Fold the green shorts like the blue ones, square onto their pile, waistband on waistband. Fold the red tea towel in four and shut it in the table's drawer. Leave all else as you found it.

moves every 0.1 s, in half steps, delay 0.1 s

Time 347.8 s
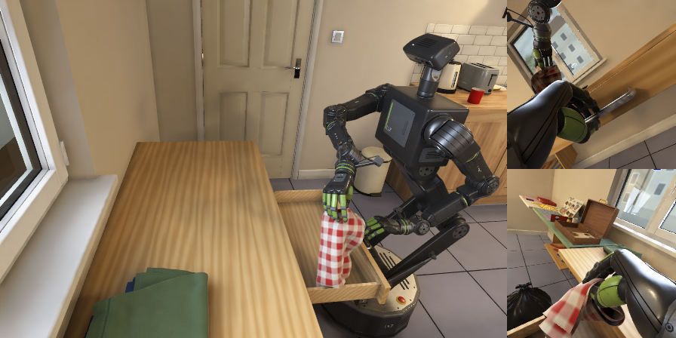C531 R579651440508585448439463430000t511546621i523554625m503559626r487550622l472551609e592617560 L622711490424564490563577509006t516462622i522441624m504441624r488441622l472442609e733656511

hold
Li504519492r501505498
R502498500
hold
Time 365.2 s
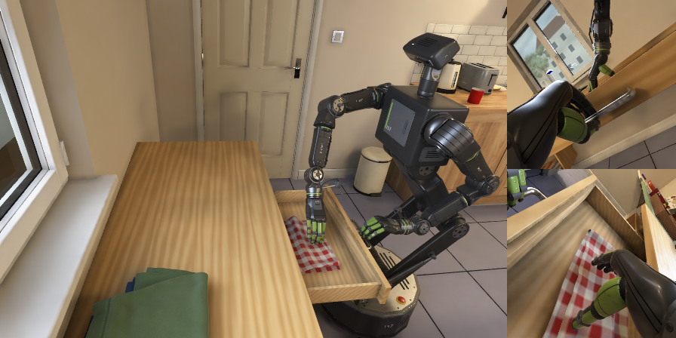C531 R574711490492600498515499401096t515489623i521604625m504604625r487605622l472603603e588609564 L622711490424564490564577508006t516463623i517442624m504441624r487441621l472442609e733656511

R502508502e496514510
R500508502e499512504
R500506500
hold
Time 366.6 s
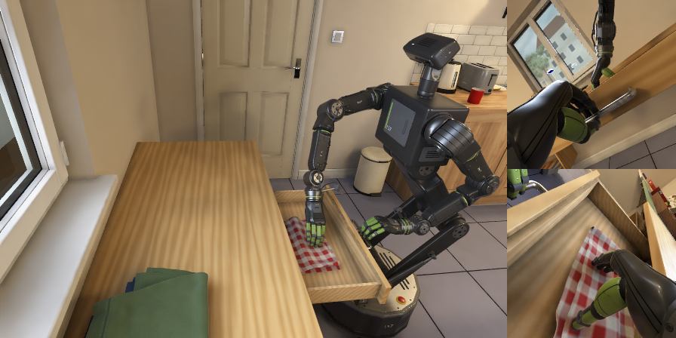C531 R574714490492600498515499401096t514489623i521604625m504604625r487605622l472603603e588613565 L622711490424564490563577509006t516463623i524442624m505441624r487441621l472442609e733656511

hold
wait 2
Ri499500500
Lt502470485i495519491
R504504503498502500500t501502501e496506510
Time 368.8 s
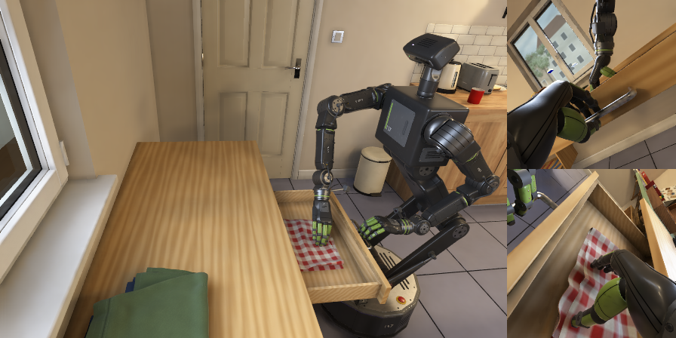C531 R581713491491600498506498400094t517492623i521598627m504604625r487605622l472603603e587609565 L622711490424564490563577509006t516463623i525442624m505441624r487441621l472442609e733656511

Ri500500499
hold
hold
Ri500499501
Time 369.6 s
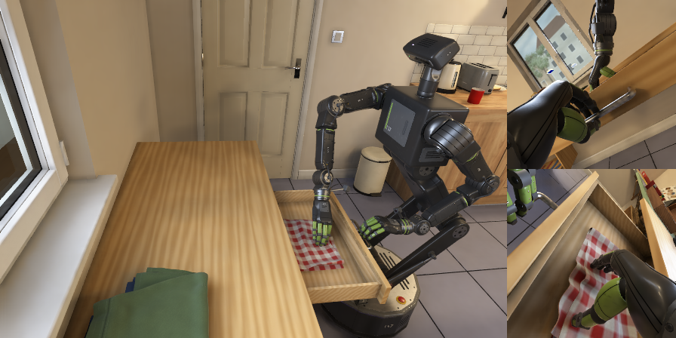C531 R581714491491600498506498400093t516493623i521597626m504604625r487605622l472603603e587609565 L622711490424564490563577509006t516462623i523442624m505441624r487441621l472442609e733656511

hold
hold
Ri500499500
Ri500500499
Ri501501499 Li496523489r501504499
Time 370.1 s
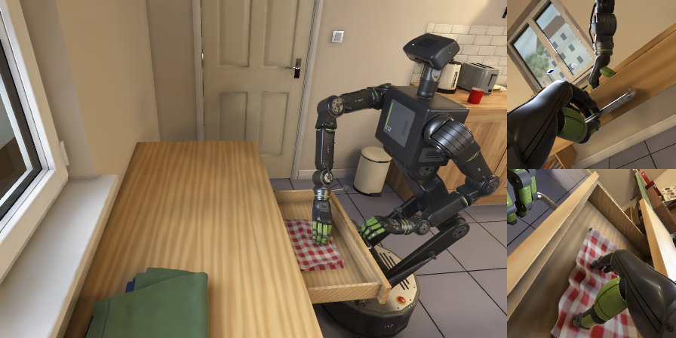C531 R581713491491600497506498400093t516493623i521596627m504604625r487605622l472603603e587609565 L622711490424564490563577509006t516462623i523442624m505441624r487441621l472442609e733656511

hold
hold
Rt500501500
Ri500498501
hold
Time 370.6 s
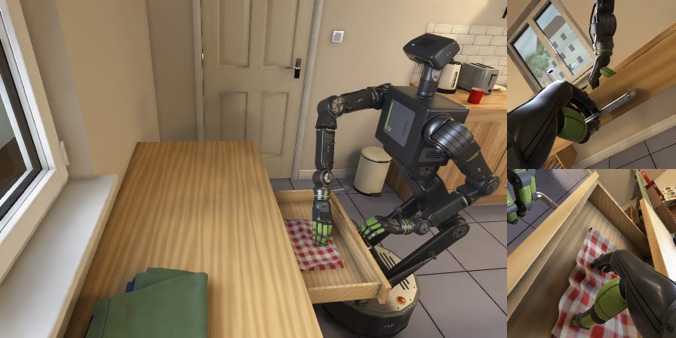C531 R581714491491600498505498400093t516493623i521598626m504604625r487605622l472603603e587609565 L622711490424564490563577509006t516463623i522442625m505441624r487441621l472442609e733656511

Ri500497501
Ri500497501
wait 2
Ri500498500
Ri500499500
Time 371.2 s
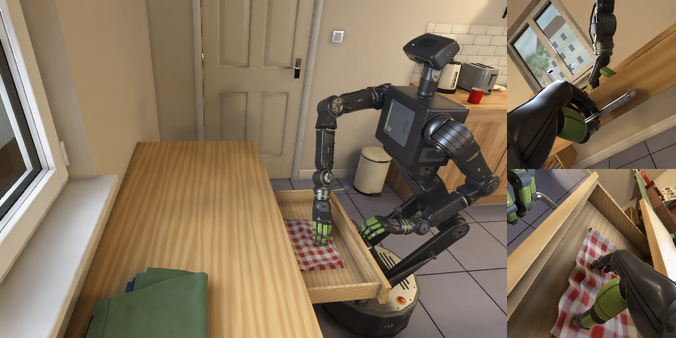C531 R581713491491600497505498400092t516493623i521596627m504604625r487605622l472603603e587609565 L622711490424564490563577509006t516463623i522442625m505441624r487441621l472442609e733656511

Ri500500499
hold
hold
hold
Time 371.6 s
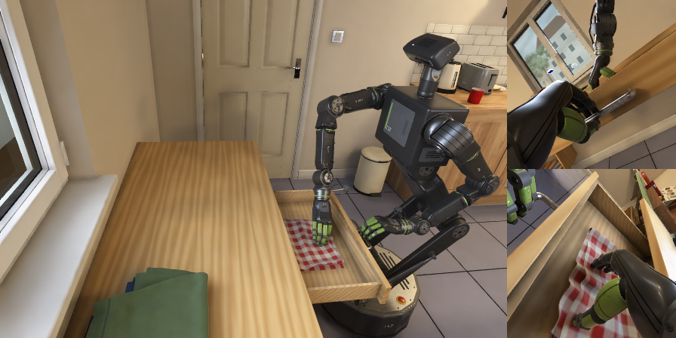C531 R581714491491600498505498400093t516493623i521597626m504604625r487605622l472603603e587609565 L622711490424564490563577509006t516463623i522442625m505441624r487441621l472442609e733656511

Rt500501500i500497501
Ri500496502
hold
Rt500502501i500496501
Ri500497500
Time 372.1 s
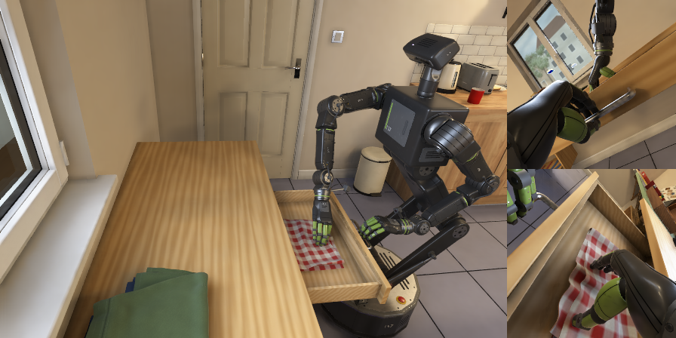C531 R581713491491600497506498400092t515493623i521595627m504604625r487605622l472603603e587609565 L622711490424564490563577509006t516463623i522442625m505441624r487441621l472442609e733656511

Ri500499500
Rt500501500i500500499
Ri500501500
hold
hold
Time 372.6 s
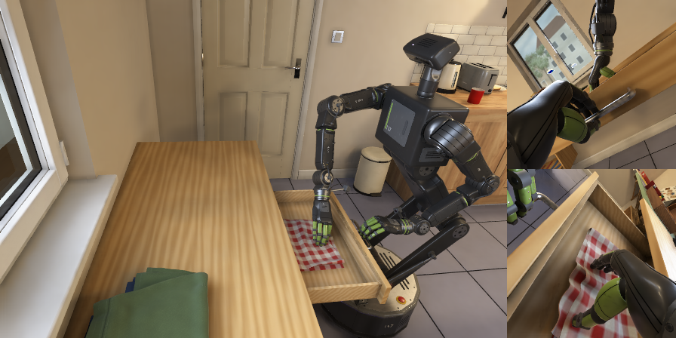C531 R581714491491600498505498400092t515493623i520596627m504604625r487605622l472603603e587609565 L622711490424564490563577509006t516463623i522442625m505441624r487441621l472442609e733656511

Rt500501500
Ri501500500
Ri501501499
hold
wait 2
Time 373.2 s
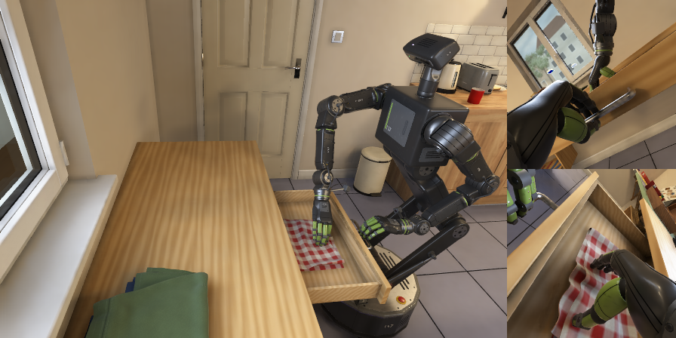C531 R581714491491600498505498400093t515493623i521597626m504604625r487605622l472603603e587609565 L622711490424564490563577509006t516463623i522442625m505441624r487441621l472442609e733656511

Ri500499501
Ri500498501
hold
Ri500498500
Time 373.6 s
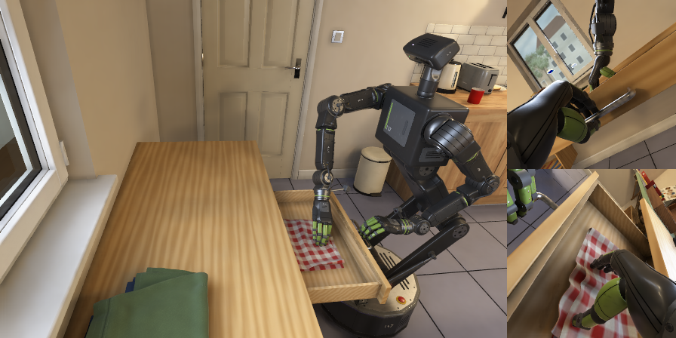C531 R581714491491600498505498400092t515493623i521596626m504604625r487605622l472603603e587609565 L622711490424564490563577509006t516463623i522442625m505441624r487441621l472442609e733656511

hold
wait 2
R502486500i500498501
R502468500i500497501 Lt505470485i498523488r501504499
R499446504498502500500t500499501i500503500
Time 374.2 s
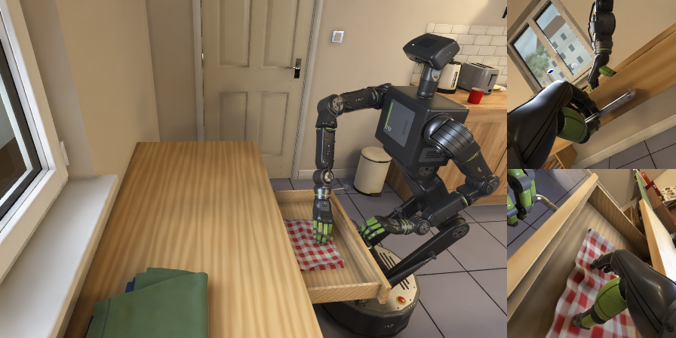C531 R581710491491600498506498400091t515493623i521595627m504604625r487605622l472603603e587606565 L622711490424564490563577509006t516463623i521442625m505441624r488441622l472442609e733656511

R498430512t500497501i500508498
R496428524494506501500t500497500i500509498 Li500521489
R493432533488510500500t500498500
R491436543484512499500
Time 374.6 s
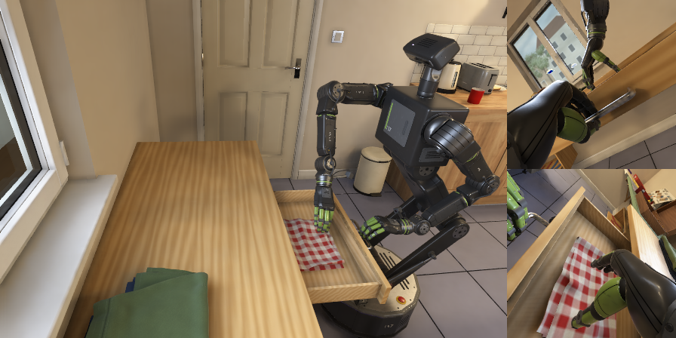C531 R580696495491599493501493400096t515490624i521602626m504604625r487605622l472603603e585593573 L622711490424564490563577509006t516463623i521442624m505441624r488441622l472442609e733656511

R490440549484514501500e475478591
R492444553481516503500e478488600 Li498522489
R491446557481516505500e483498605
R493452560481516505500e488512612
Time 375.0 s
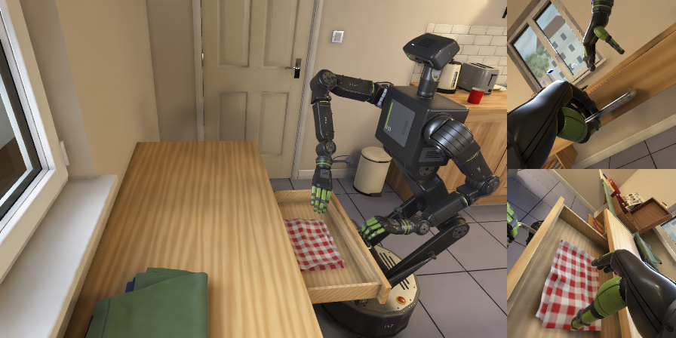C531 R578683506486597480490479403096t515490624i521603625m504604625r487605622l472603603e580589595 L622711490424564490563577509006t517463623i523442624m505442624r488441622l472442609e733656511

R494458562481518505500 Li497523488
R492460565481520505500
R494462566481520505500
R494464566483520507500
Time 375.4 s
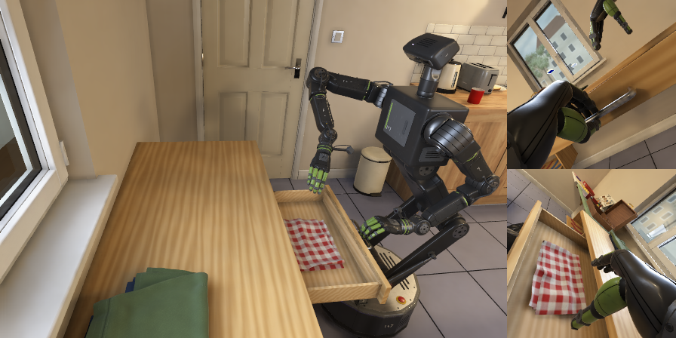C531 R576673520478593469477464410096t515490624i521603625m504604625r487605622l472603603e581594619 L622711490424564490563577509006t517463623i522442624m505442624r488441622l472442609e733656511

R495470568483520507500e525524595
R495474572485520508500e532524590
R497478572487520506500
R497478570487520506500e548540591
